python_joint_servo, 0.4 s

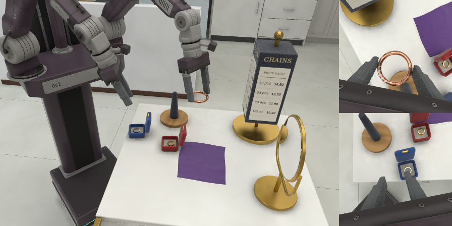R joints -24 22 104 20 35 -46, 449 40 132, 22 31 -93, 82 -57 0, 40. L joints 9 37 79 1 48 -4, 570 263 125, 28 3 -96, 10 -100 0, 74. Torso joints 679. Camera 1182 -358 660, -64 51 -58, 61 79 2
right.servo_j([-0.414, 0.391, 1.822, 0.346, 0.619, -0.797])
right.gripper.move(0.040)
left.servo_j([0.151, 0.643, 1.374, 0.015, 0.834, -0.065])
left.gripper.move(0.074)
torso.move(0.679)

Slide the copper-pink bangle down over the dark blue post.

right.servo_j([-0.414, 0.392, 1.821, 0.346, 0.619, -0.796])
left.servo_j([0.069, 0.424, 1.582, 0.017, 0.850, -0.064])
left.gripper.move(0.065)
